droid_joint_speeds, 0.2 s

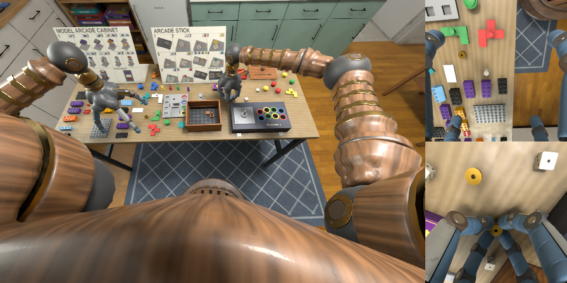R joints 21 82 -103 84 83 -76 -105, 707 -23 821, 0 0 -100, -98 19 0, 17, tips 0 -18 178, 18 0 178, 0 18 178, -18 0 178. L joints 95 80 -89 135 83 -98 90, 416 455 969, 0 0 -100, -64 -77 0, 195, tips 0 110 179, 110 0 179, 0 -110 179, -110 0 179. Torso joints 298. Base. Camera 78 6 1522, 41 4 -91, 11 -99 0

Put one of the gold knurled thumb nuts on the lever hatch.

[0.11, 0.11, 0.11, 0.19, 0.07, -0.13, 0.05, 0.99, 0.000, 0.007, -0.004, 0.000, 0.000, 0.000, 0.000, -0.007, -0.003, 0.000, 0.000, 0.000, 0.00, 0.00, 0.00, 0.00, 0.00, 0.00, 0.00, 0.00, 0.000, 0.000, 0.000, 0.000, 0.000, 0.000, 0.000, 0.000, 0.000, 0.000, 0.000, 0.000, 0.000, 0.000, 0.000, 0.00]
